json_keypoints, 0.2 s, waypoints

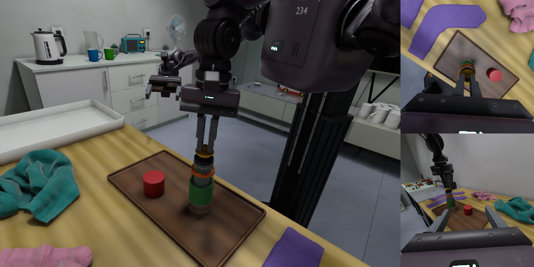R 462 -148 193, 33 93 -14, 94 -34 0, 85. L 446 176 189, 7 10 -99, 85 -53 0, 11. Base. Camera 622 545 427, -36 -81 -46, -93 37 7
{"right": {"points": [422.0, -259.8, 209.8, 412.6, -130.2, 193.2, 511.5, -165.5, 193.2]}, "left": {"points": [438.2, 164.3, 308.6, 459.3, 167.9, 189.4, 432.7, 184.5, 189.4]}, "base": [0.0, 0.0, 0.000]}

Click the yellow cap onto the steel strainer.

{"right": {"points": [421.4, -259.4, 209.7, 413.0, -129.7, 193.2, 511.6, -165.9, 192.9]}, "left": {"points": [438.1, 163.0, 301.5, 454.3, 170.0, 182.4, 437.3, 180.6, 182.4]}, "base": [-0.8, 0.1, 0.000]}
